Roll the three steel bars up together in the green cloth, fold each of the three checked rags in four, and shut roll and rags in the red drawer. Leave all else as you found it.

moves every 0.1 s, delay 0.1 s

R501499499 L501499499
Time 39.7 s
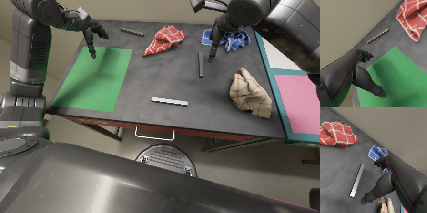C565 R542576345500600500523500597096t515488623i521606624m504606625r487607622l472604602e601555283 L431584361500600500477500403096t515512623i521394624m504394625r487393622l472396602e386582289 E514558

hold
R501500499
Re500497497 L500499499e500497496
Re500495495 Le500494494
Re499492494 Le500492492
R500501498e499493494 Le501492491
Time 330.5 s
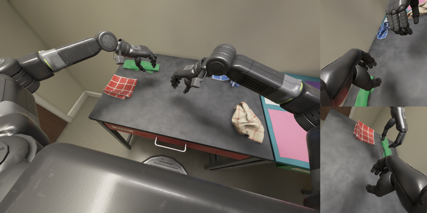C558 R520606341500600500422500562037t515521625i521573625m504573626r487574621l473576609e604566284 L481603373524597510410526464037t515479624i521427626m504427626r487426622l472425610e390559310 E514558

hold
hold
hold
E493499
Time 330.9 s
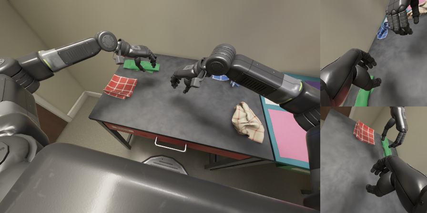C559 R520606340500600500422500562037t515521625i521573625m504573626r487574621l473576609e604566284 L481603373524597510410526464037t515479624i521427626m504427626r487426622l472425610e390559310 E514558

E472497
E446495
E428493
E432493
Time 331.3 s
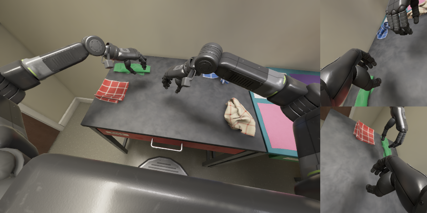C558 R506606342500600500415500552037t515521625i521573625m504573626r487574621l473576609e597566297 L464604370522597513416526453037t515479624i521427626m504427626r487426622l472425610e382560296 E507557

E454495
hold
hold
hold
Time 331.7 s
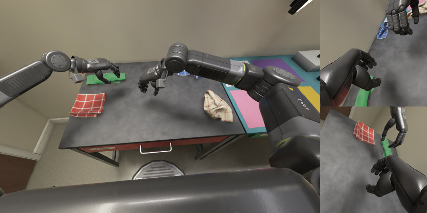C557 R484606341500600500406500534037t515521625i521573625m504573626r487574621l473576609e583566315 L438604360519597517426526437037t515479624i521427626m504427626r487426622l472425610e372560271 E495556

hold
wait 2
R511499498500502500500t500501500i500499500m500499500r500499500l500499500
R523499498500503500500
R538500497500505500500
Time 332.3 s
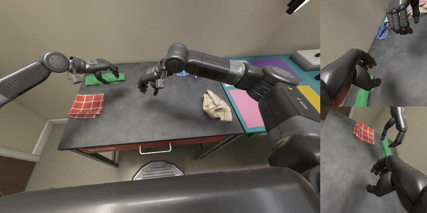C557 R486606341501600500406500535037t515521625i521572625m504573626r487574621l473575609e583566315 L437604360519597517427526437037t515479624i521427626m504427626r487426622l472425610e372560271 E495556

R546500496500507501500
R551501495500508500500
R550501494500508500500
R550502493500508500500
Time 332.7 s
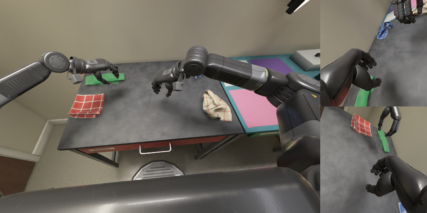C557 R502607340500600501410500543035t515522625i521572625m504572626r487573621l473575609e597566308 L437604360519597517427526437037t515479624i521427626m504427626r487426622l472425610e371560271 E495556

R549502493500508500500
R549502493499507500500
R549503493499507500500e534489465
R549503492500508500500e533487462
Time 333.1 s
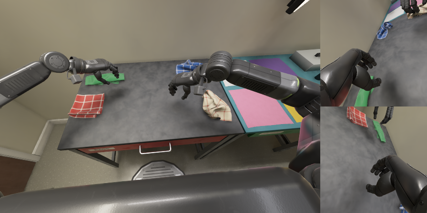C557 R520608338500600500414500552035t515522625i521572625m504572626r487573621l473575609e611565296 L437604360519597517427526437037t515479624i521427626m504427626r487426622l472425610e371560271 E495556

R548504492500508500500e530487461
R548504491500508500500e527486460
R548504491500507500500
R547506490500508500500
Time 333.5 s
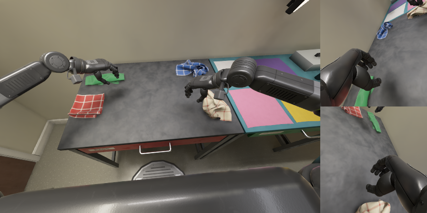C557 R539609335499600500420499560035t515522625i521572625m504572626r487573621l473575609e623560281 L437604360519597517427526437037t515479624i521427626m504427626r487426622l472425610e371560271 E495556

R546508489500507500500
R546511488500508500500
R546512488500508500500
R546514487500508500500
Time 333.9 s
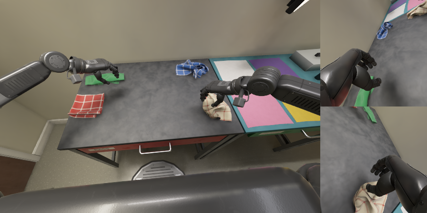C557 R556613332499600501427499568035t515522625i521572625m504572626r487573621l473575609e631554265 L437604360519597517427526437037t515479624i521427626m504427626r487426622l472425610e371560271 E495556

R546515487500507500500
R546517486500507500500
R544517486500507500500
R541517486500507500500
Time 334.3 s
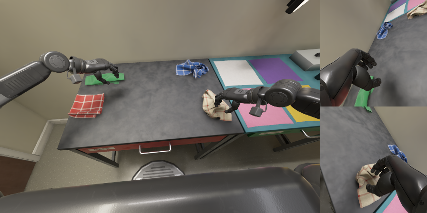C557 R573619327499600501433498575035t515522625i521572625m504572626r487573621l473575609e634547251 L437604360519597517427526437037t515479624i521427626m504427626r487426622l472425610e371560271 E495556

R537515487500507500500
R529512489500506500500
R521509492500504500500
R511505496
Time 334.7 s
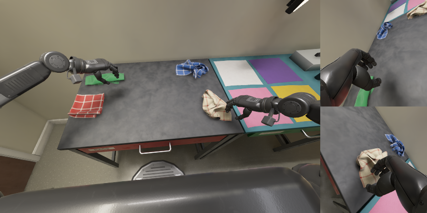C557 R586624322499600501440498580035t515522625i521572625m504572626r487573621l473575609e634541243 L437604360519597517427526437037t515479624i521427626m504427626r487426622l472425610e371560271 E495556

hold
hold
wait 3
R499499500
hold
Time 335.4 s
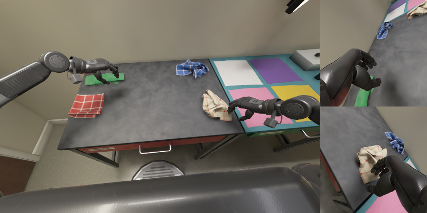C557 R588625322499600501441498581035t515522625i521572625m504572626r487573621l473575609e634540242 L437604360519597517427526437037t515479624i521427626m504427626r487426622l472425610e371560271 E495556

R498499500
hold
R499499500
hold
R500500500
R500502500
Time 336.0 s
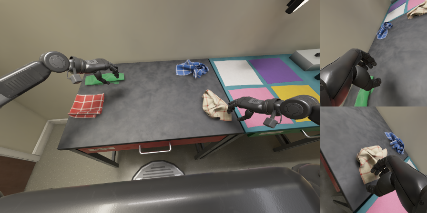C557 R588625322499600501441498580035t515522625i521572625m504572626r487573621l473575609e634540242 L437604360519597517427526437037t515479624i521427626m504427626r487426622l472425610e371560271 E495556

R500505500
R500508500
R500510500501500500500
R499511499
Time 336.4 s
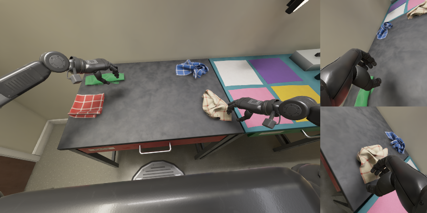C557 R588627322499600501441498580035t515522625i521572625m504572626r487573621l473575609e634541243 L437604360519597517427526437037t515479624i521427626m504427626r487426622l472425610e371560271 E495556

R499512499
R500512499
R500512499
R500511500
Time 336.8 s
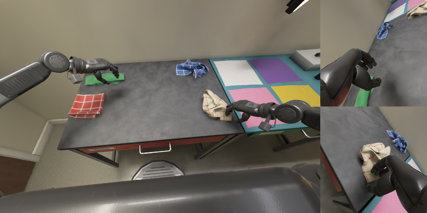C557 R588632322499600502441498580035t515522625i521572625m504572626r487573621l473575609e634542245 L437604360519597517427526437037t515479624i521427626m504427626r487426622l472425610e371560271 E495556

R500510500501500501500
R500508500
R500506499
hold
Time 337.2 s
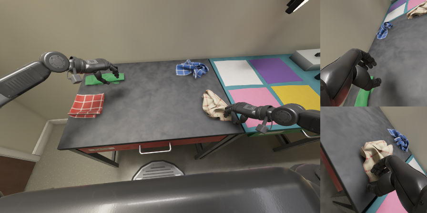C557 R588636322498600503441496580036t515522625i521572625m504572626r487573621l473575610e634544246 L437604360519597517427526437037t515479624i521427626m504427626r487426622l472425610e371560271 E495556

hold
hold
Rt501502500i500498500m500498500r500498500l500498500
R500503500t501505499m500498499r500493500l500493500
R499503501t501511498i500495499m500496499
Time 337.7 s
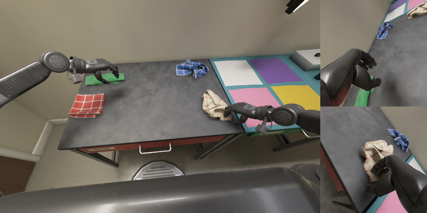C556 R588636322498600503441497580035t515522625i521571625m504572626r487573621l473575610e634544247 L437604360519597517427526437037t515479624i521427626m504427626r487426622l472425610e371560271 E495556

R499503501501500501500t501514497i500494499r500495500l500495500
R498503502t502518496i500492498m500496499
Rt501511497m500496499r500498500l500498500
Rt501511497i500493498m500495499r500497500l500497500
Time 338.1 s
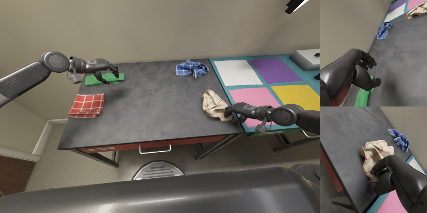C557 R588636322497600503441496580017t516535622i521565624m504567624r487566621l472568610e634544247 L437604360519597517427526437037t515479624i521427626m504427626r487426622l472425610e371560271 E495556

R499500500i500494499m500496500r500497500l500497500
R499500500501500500500l500497500
Rt500505499i500496500m500497500r500497500l500497500
R499500500i500496499m500497499l500497500
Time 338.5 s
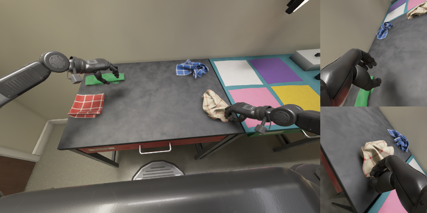C557 R588637323497600504441495580003t516543620i521559623m504563624r487562621l472565610e634544247 L437604360519597517427526437037t515479624i521427626m504427626r487426622l472425610e371560271 E495556

R499500501500500501500t500506498i500495499m500496500r500497500l500497500
Rt501507498i500495499r500497500l500497500
R499500501i500494499m500497500
R499501501t501508497m500497499r500498500l500498500
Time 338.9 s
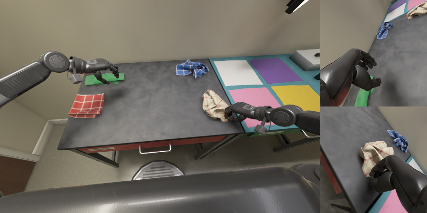C557 R587637323496600505441494580001t516543621i521558624m504560624r487559621l472561610e634544247 L437604360519597517427526437037t515479624i521427626m504427626r487426622l472425610e371560271 E495556

R499501501501500500500t501509497i499493498m500496499r500497500l500498500
R499501501
hold
Ri500493498m500497500l500498500
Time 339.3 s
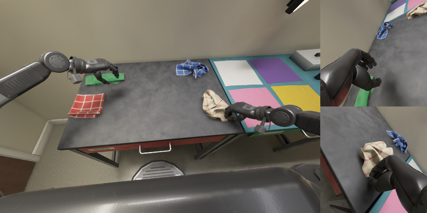C557 R587637323496600506441493580000t516543621i521557624m504558624r487556621l472558610e634544247 L437604360519597517427526437037t515479624i521427626m504427626r487426622l472425610e371560271 E495556

Rt501510496r500499500
Ri500492497
Rm501497499r500498500
Rt501510496m501497499l500499500
hold
Rm500497499
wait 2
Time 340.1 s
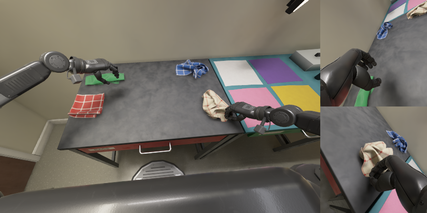C557 R587637323496600506441493580000t516544621i521557624m504556624r487554621l472556610e634544247 L437604360519597517427526437037t515479624i521427626m504427626r487426622l472425610e371560271 E495556

R499494499499500501500
R499487500499500502500
R498476501499500503500i499492497
R497470502499500504500
R495467502499499504500t502508497i499491497r500499500
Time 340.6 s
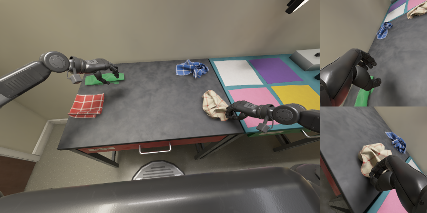C557 R587633323494600505441492580000t515547620i521557624m504554623r487554621l472556610e634543245 L437604360519597517427526437037t515479624i521427626m504427626r487426622l472425610e371560271 E495556

R495467503500499505500
R494469505501499505500
R493469507502500506500m500498499l501499500
R491470510502500506500
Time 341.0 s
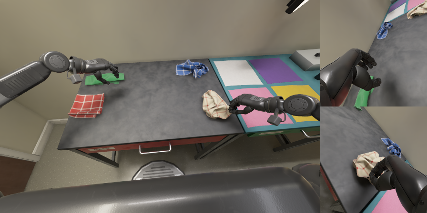C557 R585621324488599505441489580000t514548620i521556624m504555623r487553621l472556610e634540241 L437604360519597517427526437037t515479624i521427626m504427626r487426622l472425610e371560271 E495556

R490470512502500506500
R490473513501499506500
R490476512501499505500
R492481510501499504500
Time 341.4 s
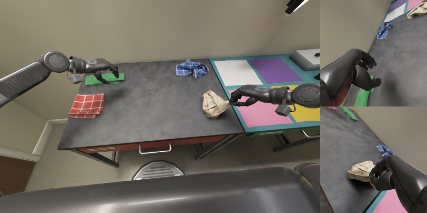C557 R581610329480598507442482579000t514548620i521556625m504554623r487553621l473555610e634540241 L437604360519597517427526437037t515479624i521427626m504427626r487426622l472425610e371560271 E495556

R493486508501500503500
R496492505
hold
hold
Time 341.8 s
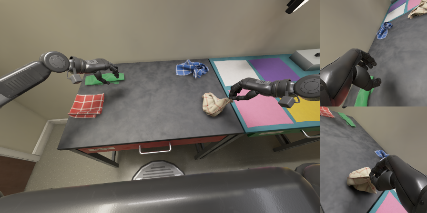C557 R579604332476597508442479579000t514548620i521556625m504554623r487553621l473555610e634541242 L437604360519597517427526437037t515479624i521427626m504427626r487426622l472425610e371560271 E495556

hold
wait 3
R499490502501500501500 L500499499498499499500t500502500i500498500m500498500r500498500l500498500
R498479504502499503500 L500499498496498498500t500505500i500495500m500495500r500495500l500495500
R496466507504499504500e500503496 L500499497494497497500i500496500
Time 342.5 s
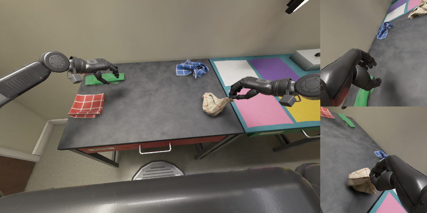C557 R579602333475597509442478579000t514548620i521556625m504554623r487553621l473555610e634541242 L437604360520597516427525436039t515480624i521426626m504426626r487425622l472424610e371560271 E495556

R494459508504498505500 L500500497493497496500t500503500
R491456510504498506500 L500500496492497496500
R489456510504498507500 L501500496492496496500
R487458511504498507500 L501500496491496496500
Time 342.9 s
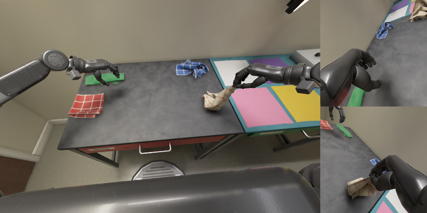C557 R576587336469594513442470576000t514548620i521556625m504554623r487553621l473555610e634542241 L437603359524597508431523431046t515484624i521423626m504422626r487422622l472420610e371560272 E495556

R486458511505498506500 L501500496491496495500
R485460511505498506500 L501500496491496495500
R484461510504498506500 L501500496492496495500
R481462510503498505500 L501500496492495495500
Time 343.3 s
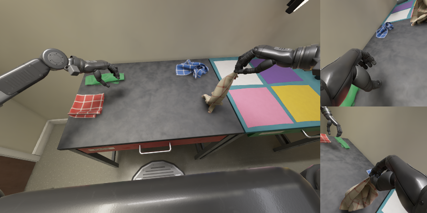C557 R571572340461590518443461572000t514548620i521556625m504554623r487553621l473555610e634543244 L438604357530595498436518425047t515484624i521423626m504422626r487422622l472420610e371560272 E495556

R478462511503498505500 L501500495492494494500
R474462511503498504500 L501501495492493493500
R472463511502498504500 L501502495493493493500
R468464511502498504500 L501502495493493493500
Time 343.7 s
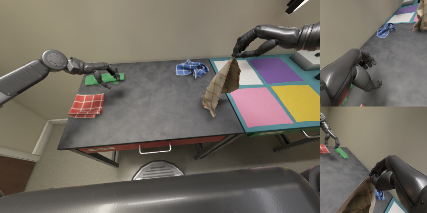C557 R562558344455587519444455569000t514548620i521556625m504554623r487553621l473555610e634545251 L439604355538592491444515419047t515484624i521423626m504422626r487422622l472420610e371560272 E495556

R466466511502499504500 L501501495493493493500
R464469511503498504500 L502502495492493493500
R463473510503498503500e490499535 L502502494492493493500
R463479509502498503500 L502502494492493493500
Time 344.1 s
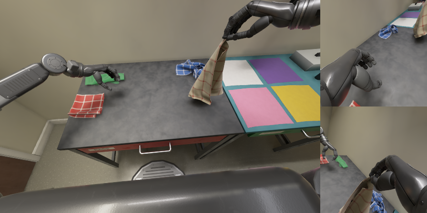C557 R550546349450584520444451567000t514548620i521556624m504554623r487553621l473555610e631547264 L440605353547587487453512413047t515484624i521423626m504422626r487422622l472420610e371561270 E495556

R463484508502499503500 L502501494493493492500
R462488508502499502500 L502501494494493492500
R461490508502498502500 L503501494494494492500
R459490507 L503501494494494492500
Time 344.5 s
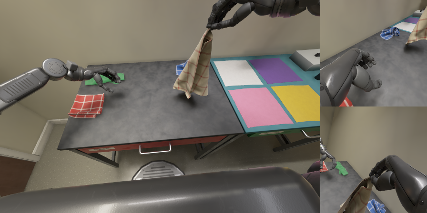C557 R535540352448582521444448565000t514548620i521556625m504554623r487553621l473555610e626547277 L442606351557581484462508408047t515484624i521423626m504422626r487422622l472420610e370562268 E495556

R458492507501498501500 L504502494494494491500
R455493507i500493498r500499500 L503502494494493491500
R454494507501498501500e477494532 L503501494494493491500
R457495505t501493505i500499501m500499502r500495500l500494500 L503501494495494492500e497499494
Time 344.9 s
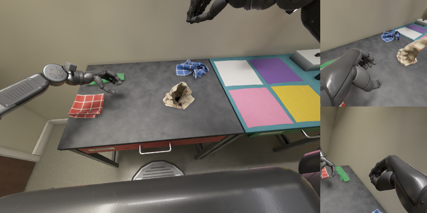C557 R519538355446582520443447563000t514549620i521555624m504554623r487552621l473555610e619546290 L443606349567573483471504404047t515484624i521423626m504422626r487422622l472420610e369564265 E495556

R461496504501499501500i500497501r500499500l500498500 L504501494495495493500e498499496
R468496503t501495503m500497501 L504500496496496495500
R476499502501499500500t501500500i500497499m500499500 L503501496497497496500
R487499500t501510496i499494497m500497498
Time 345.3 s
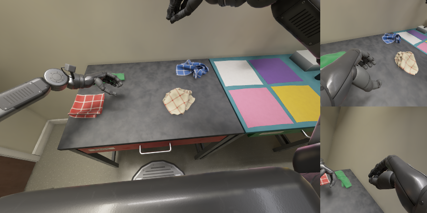C557 R505537357445581520443446562000t515542624i522553626m504553625r487551621l473552610e611543299 L445607347574565483477500403047t515484624i521423626m504422626r487422622l472420610e368564264 E495556

Rt502518493i499491496m500496498
Rt502513496i499493498m500497499
R501499499t501502499i500498499m500499500
Rt501501500i499497499 Le501506499
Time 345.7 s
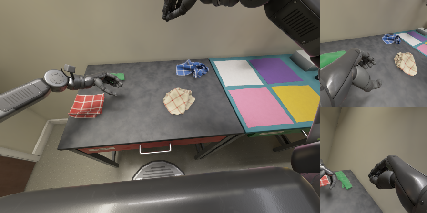C557 R503537357445581520442446561000t514546623i521554626m504552625r487551621l473552610e608543302 L445607347575564483478500402047t515484624i521423626m504422626r487422622l472420610e368564263 E495556

Rt501501499m500499500 Le502514496
Ri500498499 Le504520496
Rt501502499 Le505523495
Le506524495
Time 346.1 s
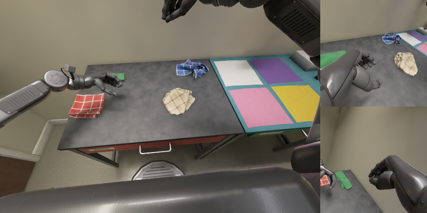C557 R503537357445581520442446561000t514544623i521553625m504552625r487551621l473552610e608543302 L445607347575564483478500402047t515484624i521423626m504422626r487422622l472420610e369568262 E495556

Le507525495
Le509525496
Le510526496
Le512527496
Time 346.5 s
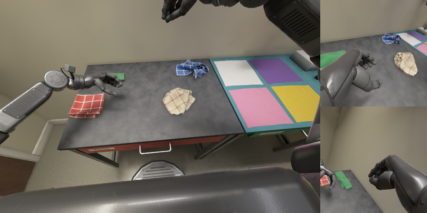C557 R503537357445581520442446561000t514544623i522553625m504552625r487551621l473552610e608543302 L445607347575564483478500402047t515484624i521423626m504422626r487422622l472420610e371577260 E495556

Rt501503500i499497500 Le514529497
Le517530498
Ri499497499 Le520531499
Le522530499
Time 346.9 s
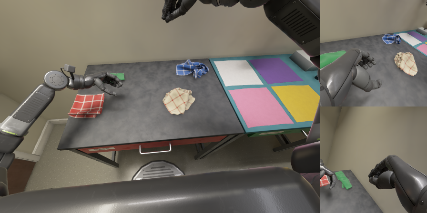C557 R503537357445581520442446561000t514544624i521553626m504552625r487551621l473552610e608543302 L445607347575564483478500402047t515484624i521423626m504422626r487422622l472420610e376588259 E495556

Rt501504499i500497499 Le518523500
hold
hold
hold
